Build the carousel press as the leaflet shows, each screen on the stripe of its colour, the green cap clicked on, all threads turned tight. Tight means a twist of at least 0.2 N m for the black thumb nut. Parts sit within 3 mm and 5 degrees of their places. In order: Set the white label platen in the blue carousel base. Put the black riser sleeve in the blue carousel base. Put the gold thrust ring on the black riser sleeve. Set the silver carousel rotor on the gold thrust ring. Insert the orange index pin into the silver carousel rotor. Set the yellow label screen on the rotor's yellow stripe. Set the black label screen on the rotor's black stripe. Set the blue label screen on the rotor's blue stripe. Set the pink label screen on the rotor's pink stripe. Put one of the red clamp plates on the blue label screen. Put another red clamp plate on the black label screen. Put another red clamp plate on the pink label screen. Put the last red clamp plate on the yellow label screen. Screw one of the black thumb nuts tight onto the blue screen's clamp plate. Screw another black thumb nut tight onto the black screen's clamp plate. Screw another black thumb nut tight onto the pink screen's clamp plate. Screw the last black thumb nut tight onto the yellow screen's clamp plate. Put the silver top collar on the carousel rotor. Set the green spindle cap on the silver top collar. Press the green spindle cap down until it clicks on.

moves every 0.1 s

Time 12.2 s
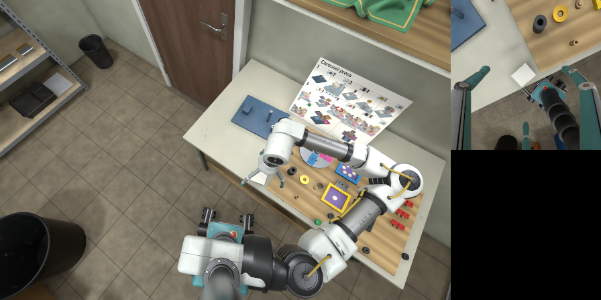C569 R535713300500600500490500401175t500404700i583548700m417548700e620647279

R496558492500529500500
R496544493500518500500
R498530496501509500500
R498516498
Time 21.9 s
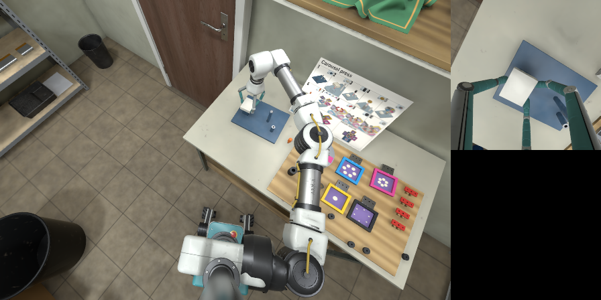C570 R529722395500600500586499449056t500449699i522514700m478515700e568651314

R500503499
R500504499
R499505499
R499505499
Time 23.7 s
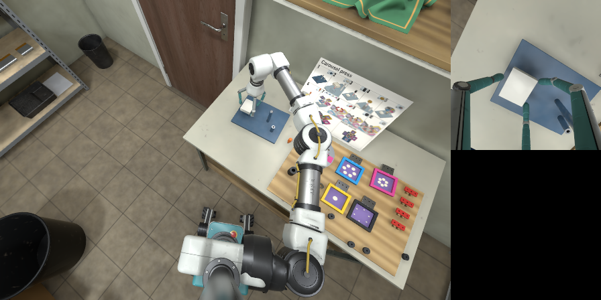C570 R530726395500600500586500449082t500437700i534520700m466520700e568653314

hold
hold
R499491499t500503500i498499500m502499500
R499481498t500509500i496497500m504497500
R501463494t500512500
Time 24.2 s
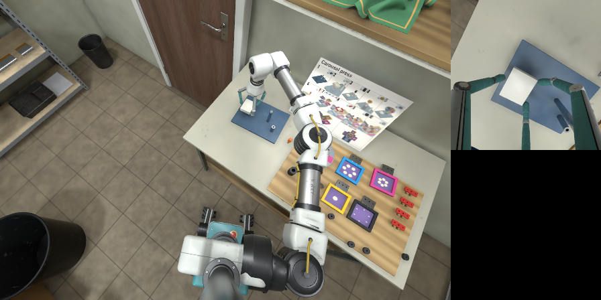C570 R529724395500600500586500449073t500443699i531518699m470518699e568652313

R505449487t500512500i497498500
R515446469t500512500
R525455451t500512500
R534475435t500512500
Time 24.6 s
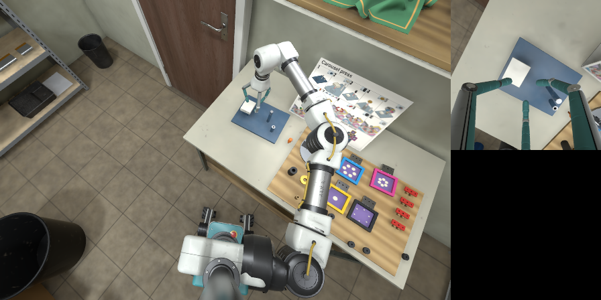C570 R534708387501600501586500449058t500460699i529516699m472516699e579644310

R539492426t500505499i490495498m509495498
R540504423t500501500i499500500m501500500
R540509422t500503500i498499500m502499500
R540510421t500502500i505503501m495503501
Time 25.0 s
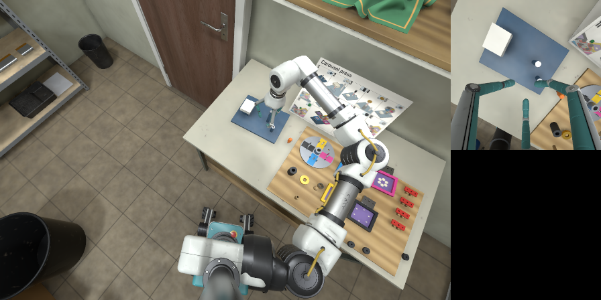C570 R547707364501600501586500450049t500466699i525515699m475515699e604645295

R539511421e559509442
R539510421e555508437
R539511422i501500500e550509434
R539511422e546510429
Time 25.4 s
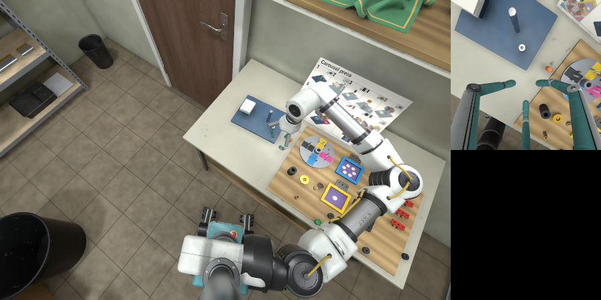C570 R560711339501600501586500449052t500467699i528516699m472516699e623647276

R539514424e542511424
R535520431e534511427
R529527441
R519530460
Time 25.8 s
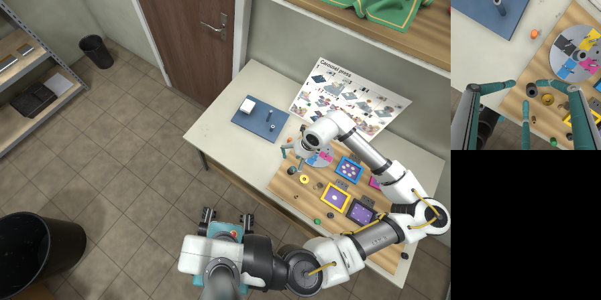C569 R571716319500600501586500449052t500467699i528516699m472516699e635651253

R510526478499500500500
R503517490
hold
hold
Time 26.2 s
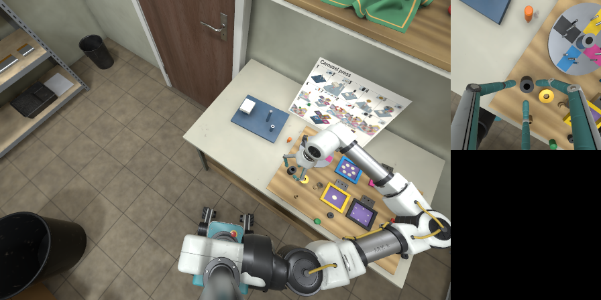C569 R575725311500600500586500449052t500467699i528516699m472516699e636654247

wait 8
R499499500
hold
hold
R499499500
hold
hold
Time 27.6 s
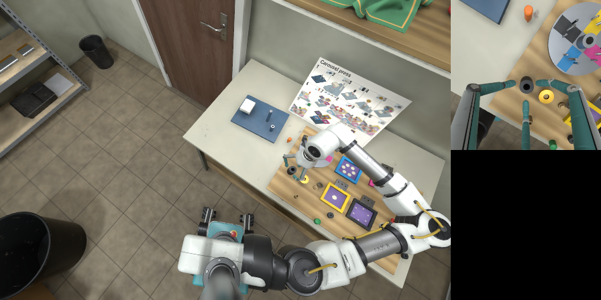C569 R575725311500600500586500449052t500467699i528516699m472516699e637654247

R500505501
R501511502
R501516502
R500517502
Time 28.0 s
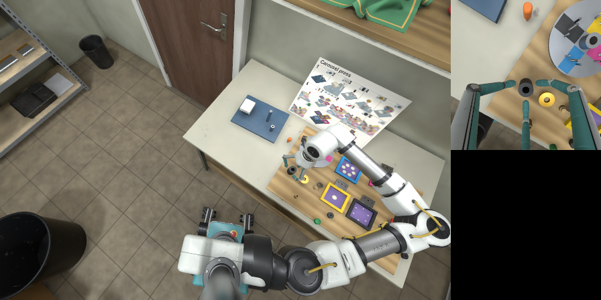C569 R576728312500600500586500449052t500467699i528516699m472516699e637655247

R499513500
hold
hold
hold
hold
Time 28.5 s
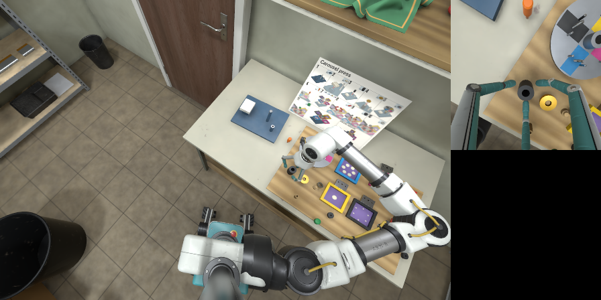C569 R576732312500600500586500449052t500467699i528516699m472516699e636656247

Rt500504500i495498500m504497500
Rt500510500i491495500m509495500
Rt500511500i490494500m510494500
Rt500511500i491494500m510495500
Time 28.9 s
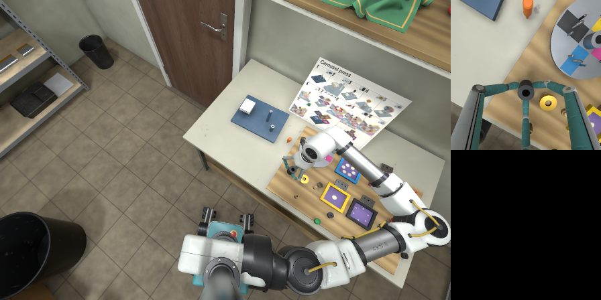C569 R576732312500600500586500449032t500477699i519511699m480511699e637656247

Rt500502500i496498499m504498499
Rt500506498i490495497m509494497
Rt500511496i484491494m515490494
Rt500512496i484491494m516491494
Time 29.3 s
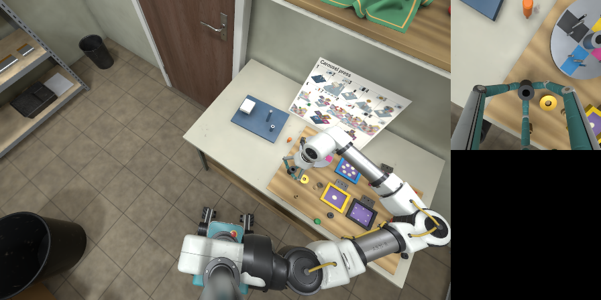C569 R576732312500600500586500449029t500479699i518511699m481510699e636656247

Ri484490494
Rt500510497m516492494
hold
hold
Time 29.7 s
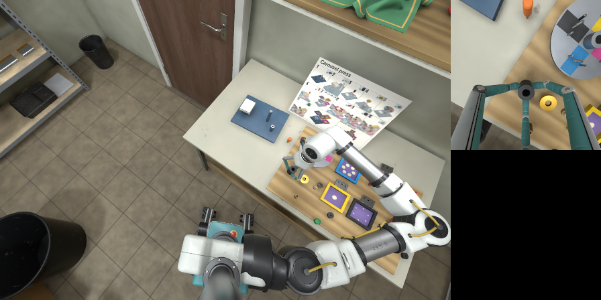C569 R576732312500600500586500449029t500479698i518510699m482510699e636656247

R499491501
R497483504
R493470516
R488461530
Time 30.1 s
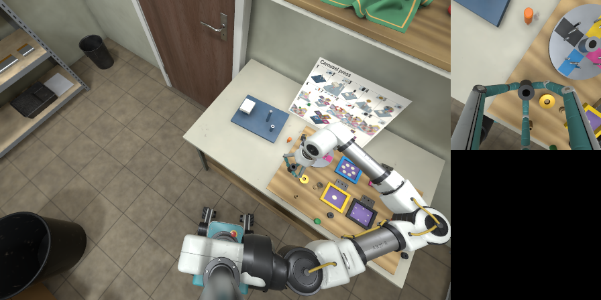C569 R575726315500600500586500449029t500479698i518510699m482510699e636655249

R483459549e483487547
R478462562e477485556
R475467571e470485562
R473470575e464486563
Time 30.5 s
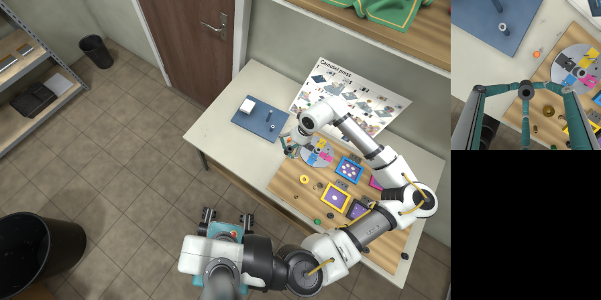C569 R568714334500600500586500449029t500479698i518510699m482510699e629650266

R473471576e460487560
R473472576m516493495e455487558
R473472576e450486556
R473474575
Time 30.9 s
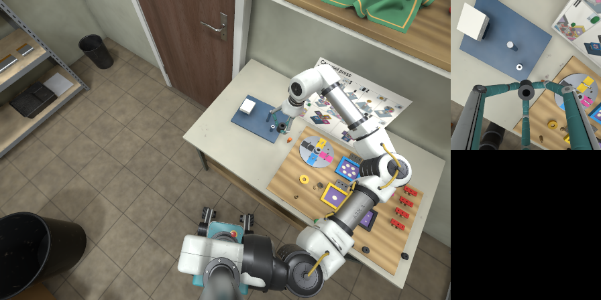C570 R561706357500600499586500449029t500479698i518510699m482510699e614645287

R475480572
R478487565
R484498547
R490507529
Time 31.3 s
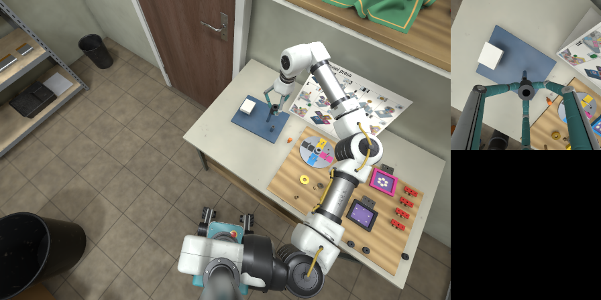C570 R554701378500600499586500449029t500479698i518510699m482510699e596641301

R495508513
R499505504
hold
hold
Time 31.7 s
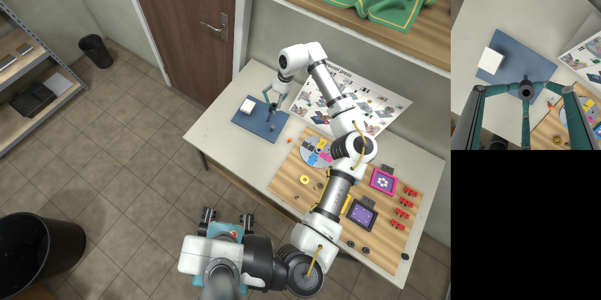C570 R553704382500600500586500449029t500479698i518510699m482510699e593642303

hold
hold
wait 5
R498499498i483491493m515493495
R497501498501500499500
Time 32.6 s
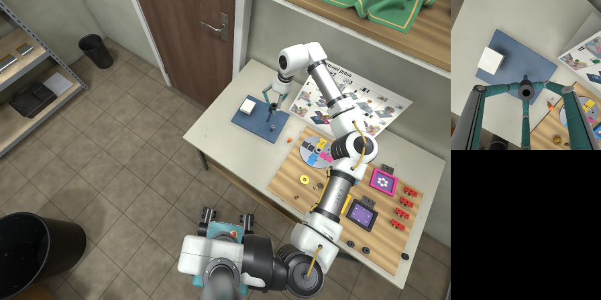C570 R553704382500600500586500449029t500479698i518510699m482510699e593642303

R496502497
R497503498
R498504498
R499504499
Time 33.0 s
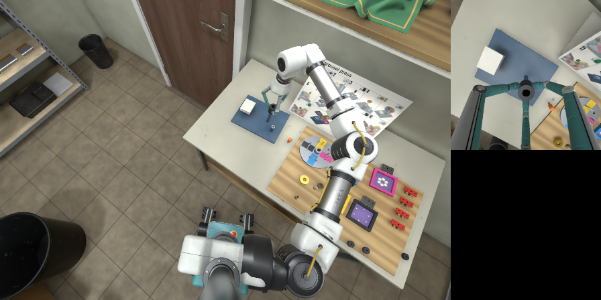C570 R552705381501600501586500449029t500479698i518510699m482511699e594643302

R499504499
R499504499
R499503499
hold
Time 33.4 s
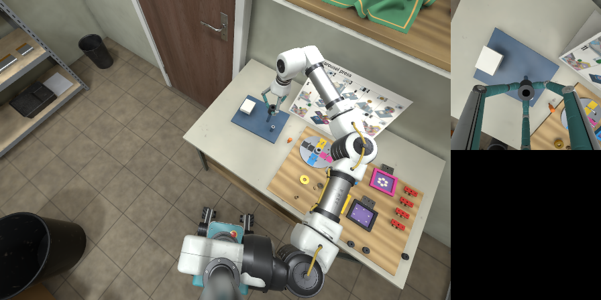C570 R552707381501600501586500449029t500479698i518510699m482511699e594644302

hold
hold
R498504499
R498510499
R499520499
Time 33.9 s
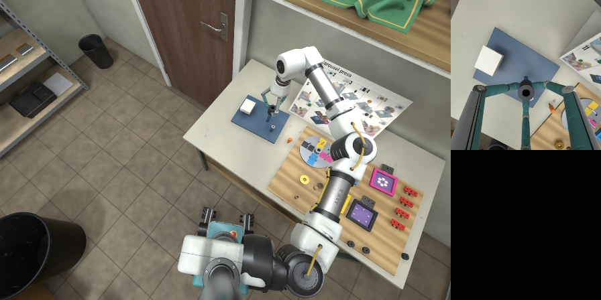C570 R552708382501600501586500449029t500479698i518510699m482511699e594645303

R499529499
R499536499
R499540499
R499538499
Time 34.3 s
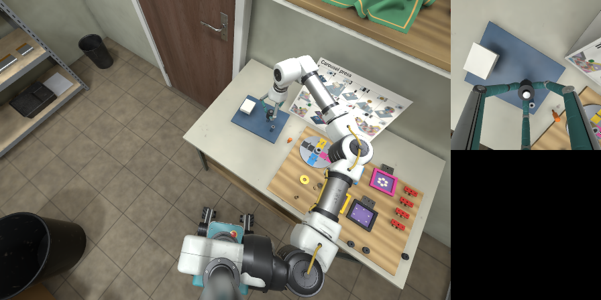C570 R552719382501600501586499449029t500479698i518510699m482511699e594650303

R499533499
R499524499
R499516499
R499508499
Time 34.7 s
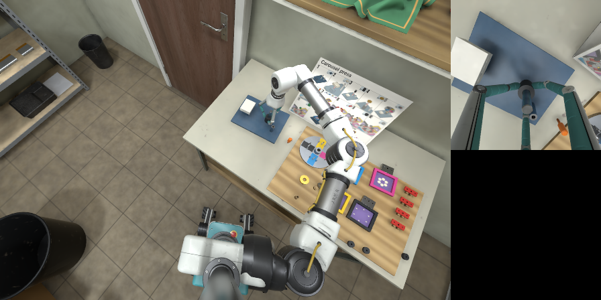C570 R552729381501600501586500449029t500479698i518511699m482511699e595655302

R499503499
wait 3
R499498499t500508498i487493496m512495497
Rt500503499i496498499m504498499
R499497499t500499500i501500500m499500500
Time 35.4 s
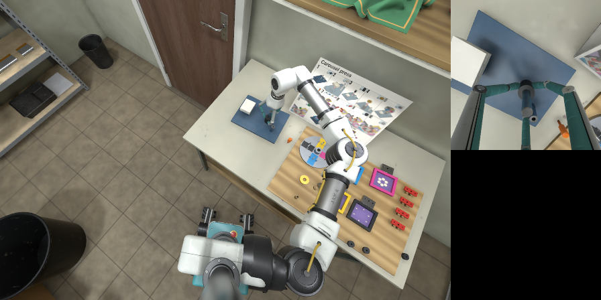C570 R552730382501600501586500449031t500478698i519511699m481511699e595655303

Rt500499500i501500500m499500500
Rt500498500i501501500m499501500
Rt500498500i501501500m498501500
Rt500494500i505503500m495503500
Ri505503500m495503500
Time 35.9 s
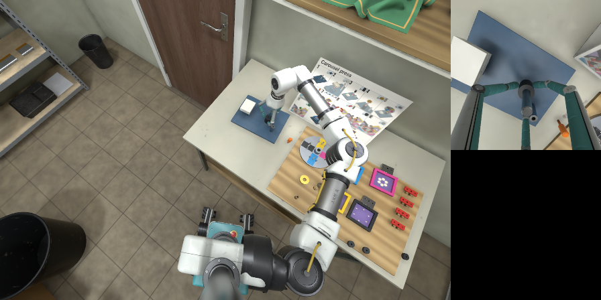C570 R552730382501600501586500449038t500475699i522513699m478513699e595655302

Rt500496501i504502500m496502500
Rt500498501i502501500m498501500
R499495499t500494500i505503500m495503500
R499488499t500494500i505503500
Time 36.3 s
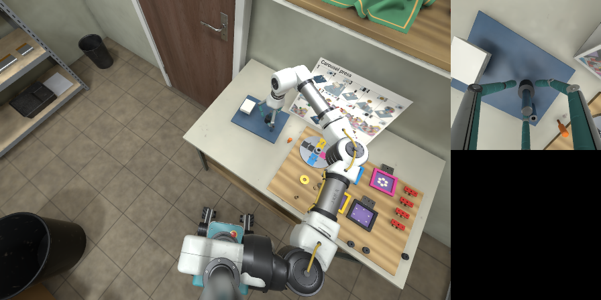C570 R552730382501600501586500449049t500469699i527516699m473515699e595655302

R499474499
R499456499
R499439497
R501427493
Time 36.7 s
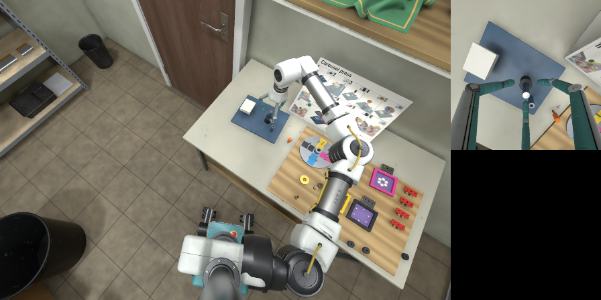C570 R552715381501600501586500449057t500465699i530518699m470517699e595649302

R506431480
R516446461
R525471444e547489462
R530496433
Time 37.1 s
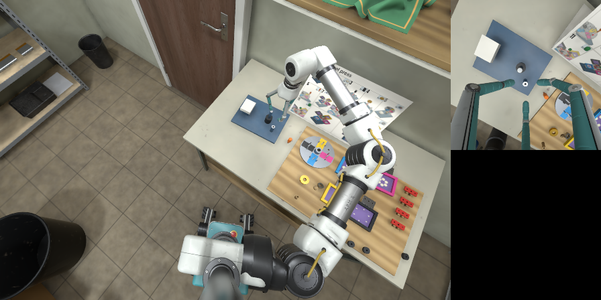C570 R557699372501600502586500449057t500465699i530518699m470517699e603641296

R532515428
R532525427
R532527426
R531528426
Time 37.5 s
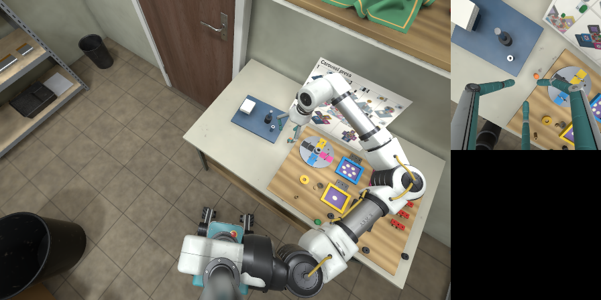C570 R569707346501600502586500449057t500465699i530518699m470517699e621645278

R531527427
R531528427498500501500
R531528427
R531529428
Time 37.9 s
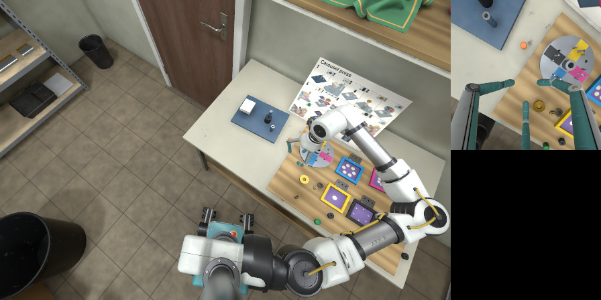C569 R580717322500600501586500449057t500465699i530518699m470517699e634651255

R529530432
R526534439
R519533453
R512529470
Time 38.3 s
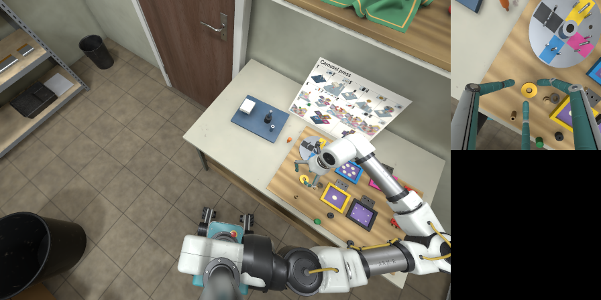C569 R588726305500600501586500449057t500465699i530518699m470517699e639654233

R505520485
hold
hold
R499500499
hold
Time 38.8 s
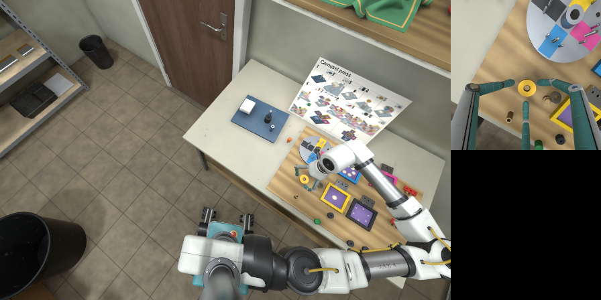C569 R589732301500600500586500449057t500465699i530518699m470517699e640655228

hold
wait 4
R500501500
R501504500
R501507500
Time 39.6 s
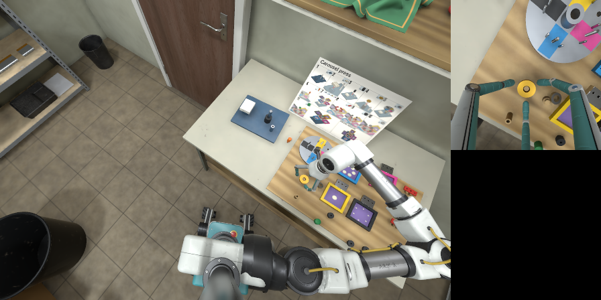C569 R590733302500600500586500449057t500465699i530518699m470517699e640655228

R500507500
R499505500
hold
hold
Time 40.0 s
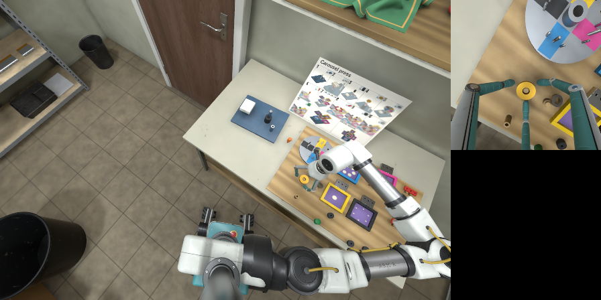C569 R590735302500600500586500449057t500465699i530518699m470517699e640656229

hold
Rt500503500i498499500m502499500
Rt500508500i493496500m507496500
Rt500512500i490494500m510494500
Rt500511500i490494500m510494500
Rt500503499i496498499m504498499
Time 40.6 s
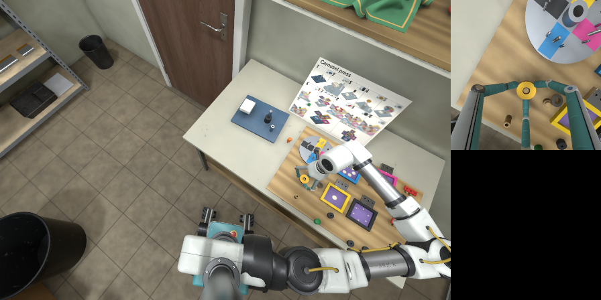C569 R590735302500600500586500449039t500475700i523513700m477513700e640656229

Rt500505498i492495497m508495497
Rt500507497i489494496m511494496
hold
hold
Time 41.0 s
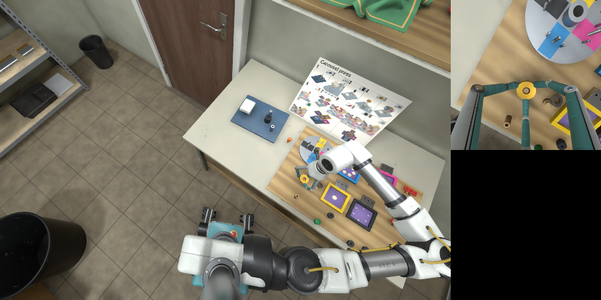C569 R590735302500600500586500449037t500476699i522513699m478512699e640656229

R499495499
R499491500
R497483503
R494476509
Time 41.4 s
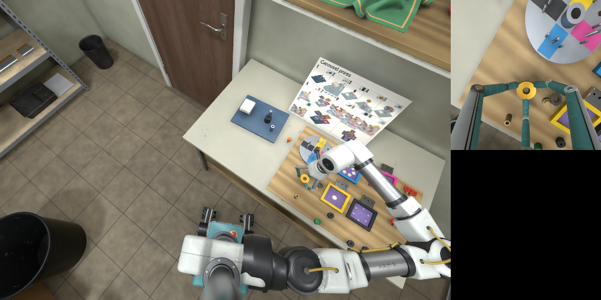C569 R590733302500600500586500449037t500476698i522513699m478512699e640656229

R487469524e498492527
R480465539
R474467554
R469471563
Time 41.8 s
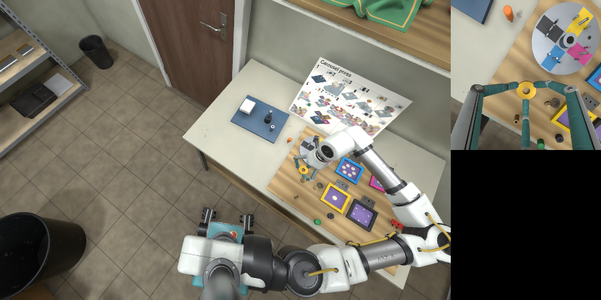C569 R585722312500600500586500449037t500476698i522513699m478512699e638652241

R466475568
R465477571
R465478571
R465479571e462489566
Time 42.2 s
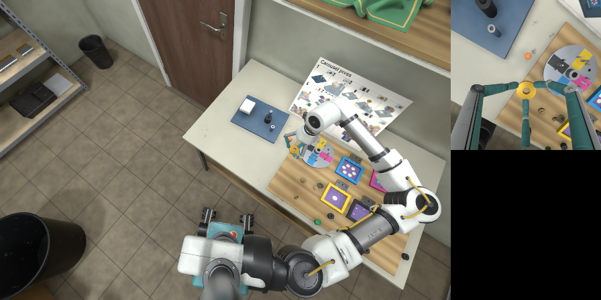C569 R574715335500600499586500449037t500476698i522513699m478512699e628650266

R465479570e459488561
R465479571e454487559
R465479570
R465481570
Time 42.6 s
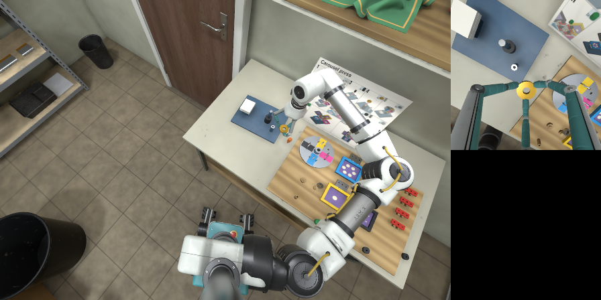C570 R563709359500600499586500449037t500476698i522513699m478512699e613646287

R467486565
R471493558
R479502541
R488509525t500506499i490493497m511496497
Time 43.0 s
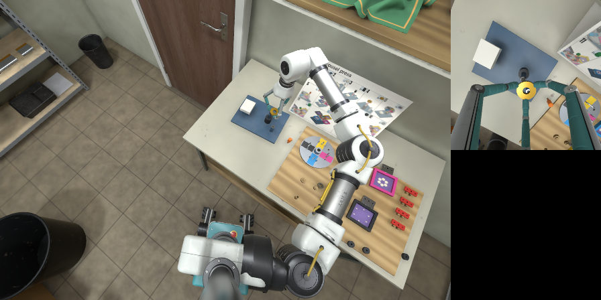C570 R554706377500600499586500449037t500476698i522513699m478512699e596644301

R495509511
hold
hold
R498499499501500500500
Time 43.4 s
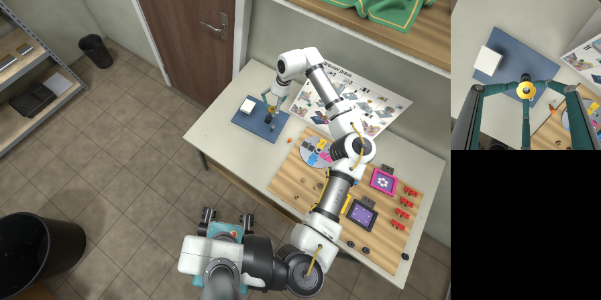C570 R552709382500600500586500449037t500475699i522512699m479513699e594645303

hold
Ri489495496m510495497
hold
hold
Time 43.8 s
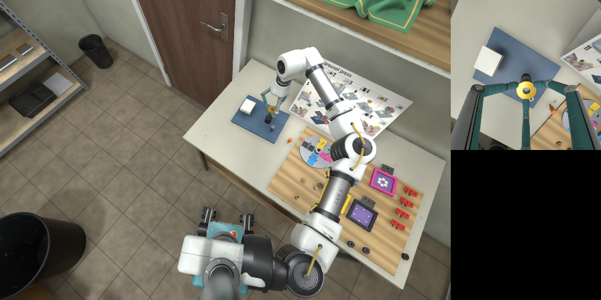C570 R552709382500600500586500449037t500475699i522512699m479513699e594645302

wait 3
R499499498
R499500498
R499502497
R499503498
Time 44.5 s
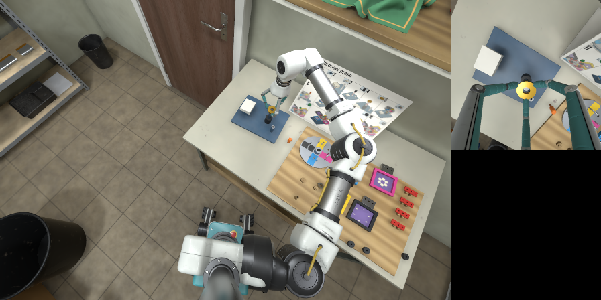C570 R552709381500600501586500449037t500475699i522512698m479513699e594645302

R499504498
R499504499
R499505499
R499505499i489495497m509494497
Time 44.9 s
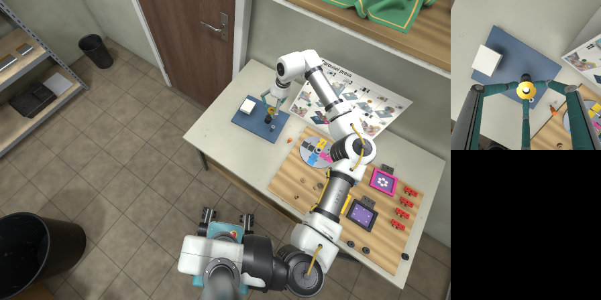C570 R552711381500600500586500449037t500475699i522512698m479513699e594646302

hold
R499501499
hold
hold
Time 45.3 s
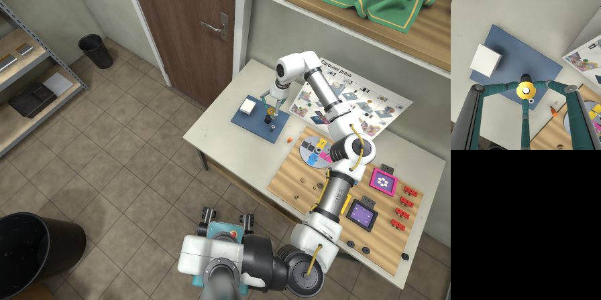C570 R552712381500600500586500449037t500475699i522513698m478512699e594647302

R499503499
R499507499
R499517499i490494497m511496497
R499524499
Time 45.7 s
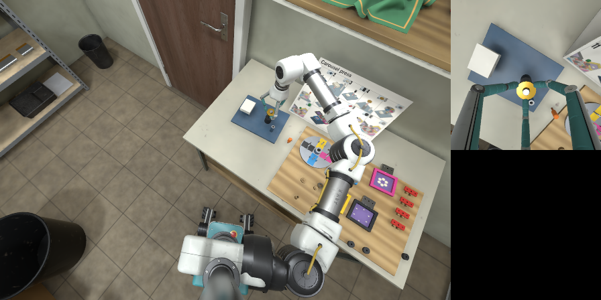C570 R552715381500600500586500449037t500475699i522513698m478512699e595648302

R499527499
R499524499
R499519499
R499513498
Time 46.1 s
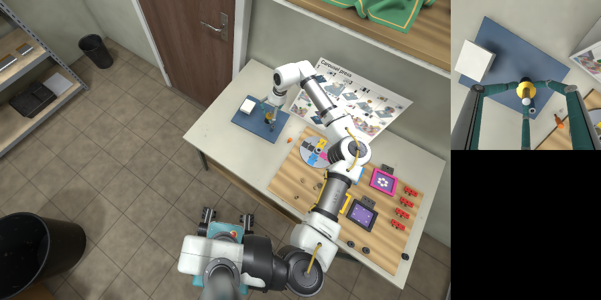C570 R552724381500600500586500449037t500475699i522512698m478513699e595652302

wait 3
Rt500505499i492496498m507496498
R499498499t500502500i497499500m502499500
Rt500499500i501500500m499500500
Rt500499500i501501500m499501500
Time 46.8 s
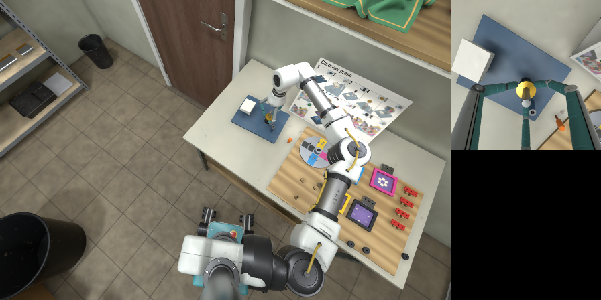C570 R552725381500600500586500449040t500474699i524513699m477513699e595653302

Rt500498500i501501500m499501500
Rt500498500i502501500m498501500
Rt500495500i504503500m496503500
Rt500495500m495503500
Ri503502500
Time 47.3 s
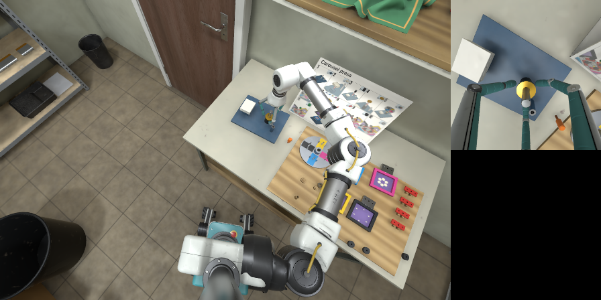C570 R552725381500600500586500449051t500468699i528516699m472516699e595653302

Rt500498500
R499494499t500503500i497498500m504498500
R499486499t500508499i491495499m509494499
R499471499t500501500i498499500m502499500
R498452499i503502501m497502501
